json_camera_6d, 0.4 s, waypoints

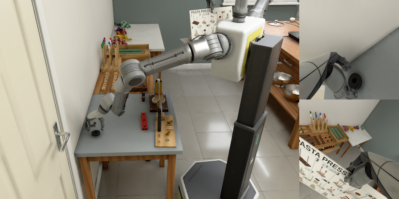R 486 -697 2042, 11 94 32, -44 -24 87, 0, tips 17 44 133, 26 56 136, 7 56 135, -11 46 60. L -332 175 1585, 0 86 51, 100 -2 2, 67, tips 12 -9 134, 26 -92 136, 7 -92 135, -11 -44 71. Base. Camera 1007, 0 -86 -51
{"right": {"position": [0.486, -0.697, 2.042], "rotation": [-0.892, 0.233, -0.386, -0.438, -0.243, 0.866], "gripper": 0.000, "thumb": [0.017, 0.044, 0.133], "index": [0.026, 0.056, 0.136], "middle": [0.007, 0.056, 0.135], "ring": [-0.011, 0.046, 0.060]}, "left": {"position": [-0.332, 0.175, 1.585], "rotation": [-0.029, -0.510, 0.860, 1.000, -0.016, 0.024], "gripper": 0.067, "thumb": [0.012, -0.009, 0.134], "index": [0.026, -0.092, 0.136], "middle": [0.007, -0.092, 0.135], "ring": [-0.011, -0.044, 0.071]}, "base": [0.000, 0.000, 0.000]}

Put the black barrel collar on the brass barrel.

{"right": {"position": [0.487, -0.698, 2.041], "rotation": [-0.892, 0.234, -0.386, -0.438, -0.242, 0.866], "gripper": 0.000, "thumb": [0.016, 0.091, 0.103], "index": [0.016, 0.023, 0.115], "middle": [0.004, 0.034, 0.121], "ring": [-0.011, 0.046, 0.060]}, "left": {"position": [-0.332, 0.201, 1.601], "rotation": [-0.038, -0.509, 0.860, 0.999, -0.028, 0.027], "gripper": 0.067, "thumb": [0.012, -0.009, 0.134], "index": [0.026, -0.092, 0.136], "middle": [0.007, -0.092, 0.135], "ring": [-0.011, -0.044, 0.071]}, "base": [0.000, 0.000, 0.000]}
